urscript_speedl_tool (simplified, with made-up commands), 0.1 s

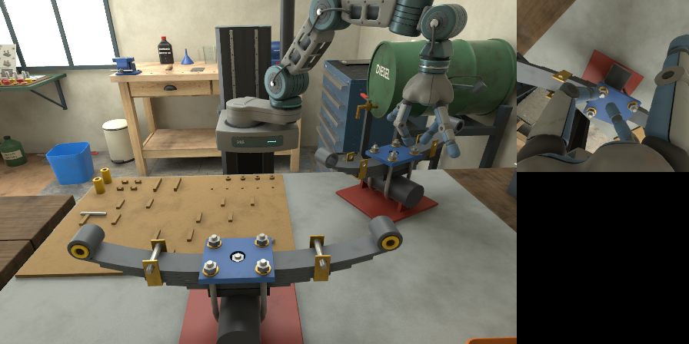R 388 300 737, 0 100 0, -98 0 -17, 21, tips 0 -20 158, 124 0 138, 0 20 158, -124 0 138. Base. Camera 487, -1 46 89, 100 2 0

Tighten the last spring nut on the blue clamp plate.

speedl(in_tool([0.000, 0.000, 0.000, 0.00, 0.00, 0.00]), a=5)
rq_move(222)
set_thumb([0.000, 0.000, 0.000])
set_index([0.000, 0.000, 0.000])
set_middle([0.000, 0.000, 0.000])
set_ring([0.000, 0.000, 0.000])
set_base([0.000, 0.000, 0.00])
